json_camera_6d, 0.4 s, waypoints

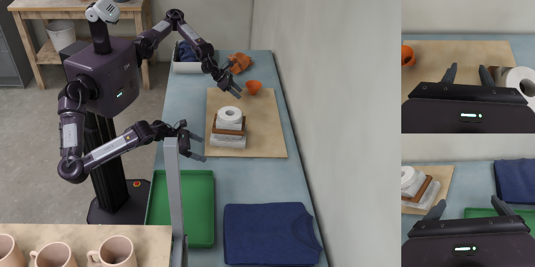R 3 66 1515, 82 37 43, 10 65 -75, 110. L 195 -206 1857, 73 60 32, -17 62 -77, 52. Base. Camera 1232, -1 -76 -65
{"right": {"position": [0.003, 0.066, 1.515], "rotation": [0.557, -0.665, -0.497, 0.103, 0.650, -0.753], "gripper": 0.110}, "left": {"position": [0.195, -0.206, 1.857], "rotation": [0.660, -0.506, -0.555, -0.168, 0.621, -0.766], "gripper": 0.052}, "base": [0.000, 0.000, 0.000]}

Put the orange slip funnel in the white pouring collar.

{"right": {"position": [0.004, 0.066, 1.514], "rotation": [0.561, -0.660, -0.500, 0.103, 0.654, -0.749], "gripper": 0.110}, "left": {"position": [0.226, -0.249, 1.938], "rotation": [0.607, -0.625, -0.490, 0.031, 0.635, -0.772], "gripper": 0.092}, "base": [0.000, 0.000, -0.001]}
